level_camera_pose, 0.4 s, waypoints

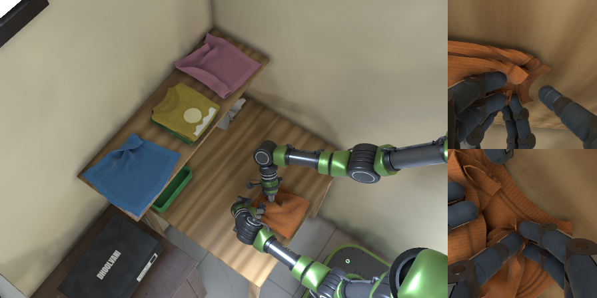R 105 1669 619, 0 100 0, -22 0 98, 0, tips 0 -9 147, 12 6 148, -12 6 148. L 49 1662 577, 36 79 50, -81 0 58, 30, tips 0 24 146, 12 -23 146, -12 -23 147. Base. Camera 2493, -4 90 44, 100 4 0
R526917405500600500478500598000t500500500i500500500m500500500 L512916394536579550419500558030t500500500i500500500m500500500 B500500500

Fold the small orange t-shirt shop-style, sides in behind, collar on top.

R526918404t500537475i500474484m500473483 Li500499501
